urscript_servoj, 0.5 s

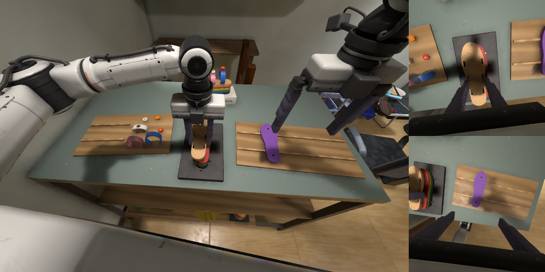R joints 102 44 -82 106 -78 102 -123, 430 -189 196, 0 0 -100, 12 -99 0, 128. L joints 83 26 -80 103 86 -98 83, 426 78 86, -1 0 -100, 12 -99 0, 46. Torso joints 310. Base. Head 10 52. Camera 145 13 473, 61 11 -78, 17 -98 0
servoj([1.7732, 0.7668, -1.4397, 1.8425, -1.3555, 1.7863, -2.1525]) # right
rq_move(0) # right
servoj([1.4572, 0.4620, -1.4030, 1.7928, 1.5063, -1.7077, 1.4420]) # left
rq_move(163) # left
set_torso([0.310])
set_base([0.000, 0.000, 0.0000])
set_head([0.1752, 0.8994])

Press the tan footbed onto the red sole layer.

servoj([1.4354, 0.4351, -1.4180, 1.7751, 1.4758, -1.6856, 1.4485]) # left
rq_move(182) # left
set_head([0.1739, 0.8989])
